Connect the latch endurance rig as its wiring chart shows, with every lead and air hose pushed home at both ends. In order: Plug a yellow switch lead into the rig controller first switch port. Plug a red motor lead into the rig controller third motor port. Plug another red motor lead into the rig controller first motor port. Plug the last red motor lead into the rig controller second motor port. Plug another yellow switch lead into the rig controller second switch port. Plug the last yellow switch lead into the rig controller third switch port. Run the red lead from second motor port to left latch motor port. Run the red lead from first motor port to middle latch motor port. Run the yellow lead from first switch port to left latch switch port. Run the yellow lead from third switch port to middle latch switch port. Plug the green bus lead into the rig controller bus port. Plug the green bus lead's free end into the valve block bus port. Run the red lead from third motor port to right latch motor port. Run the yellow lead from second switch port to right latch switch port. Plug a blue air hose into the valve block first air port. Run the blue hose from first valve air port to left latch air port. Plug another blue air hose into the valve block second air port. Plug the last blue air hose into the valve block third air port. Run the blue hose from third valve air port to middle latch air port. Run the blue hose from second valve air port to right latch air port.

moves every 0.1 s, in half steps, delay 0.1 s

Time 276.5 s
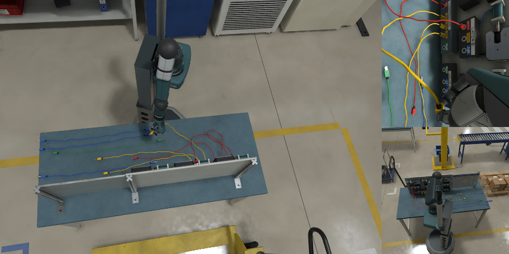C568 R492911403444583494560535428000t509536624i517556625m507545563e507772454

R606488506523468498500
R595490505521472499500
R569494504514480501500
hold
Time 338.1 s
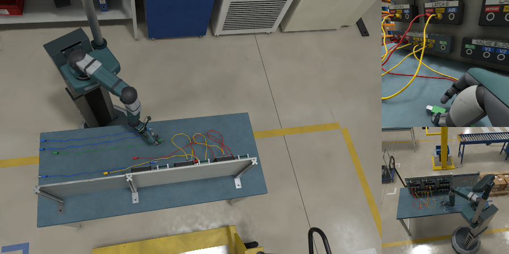C568 R498976411562578513529493405011t515528625i516566625m506543574e454850431

R505510476500504500500
R503504468500504500500
R502504463500506500500
R502502460500506500500t497500499
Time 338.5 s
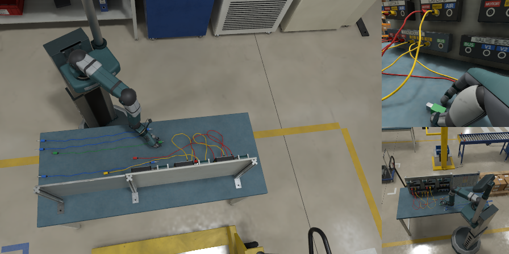C568 R499977406562577512527493404012t518528625i516566625m506543574e453853430

R502500463500506500500
R497496479t495501499
R492488497t496501500
R491478502
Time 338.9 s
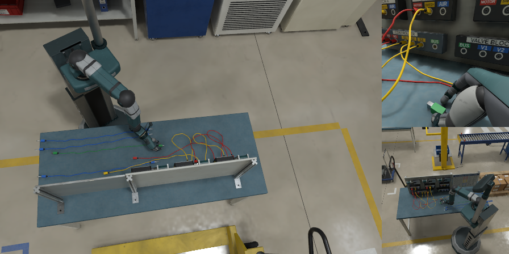C568 R499977401563577510524493403012t515528624i516566625m506543574e452853427

R494476500t501500500
R497482497
hold
hold
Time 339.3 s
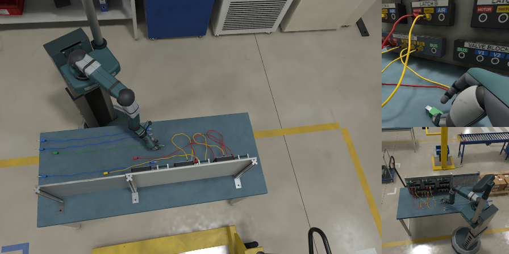C568 R498973401562578509523493403011t514528624i516566625m506543574e451848427

hold
hold
hold
R501500501
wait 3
R503510503498496504500t501502500i500498500
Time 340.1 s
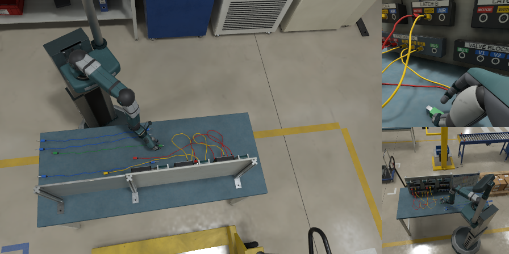C568 R498973401563577510524493403011t515528624i516566625m506543574e452848427

R507518505498494507500t501509498i501491498m500500498
R507522505500496506500t500504499i500496499m500500499
R501520501500498503500t501510497i501490497m500500498
Rt500495502i499505502m500500501
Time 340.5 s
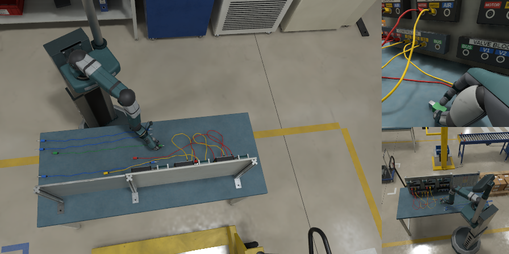C568 R499977402560580511527493404004t516533623i516561624m506543573e452850428

Rt500497501i500502501
R500502500t499503499i500497499m500500499
R500502500t501516495i502484494m500500497
Rt502524491i504476490m500500497
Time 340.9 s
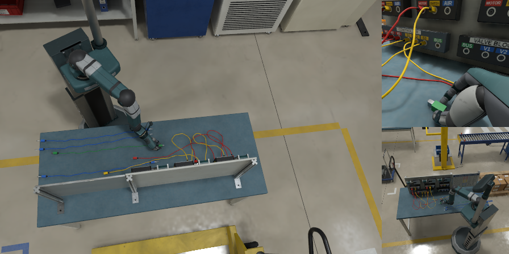C568 R499977402559580511527493404003t516533623i516560624m506543573e452852428

Rt502517494i503484494m500500497
Rt501511497i502489497m500500497
Ri501489496m500500497
R500496500t501512496i502488495m500500497
